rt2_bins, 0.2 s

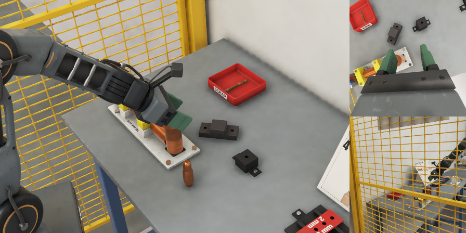R 455 194 171, 71 3 -71, 4 -100 0, 56. Base. Camera 258 -703 956, 15 74 -65, 95 -28 -9

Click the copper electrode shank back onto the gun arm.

0 128 97 118 127 128 111 103 128 128 128
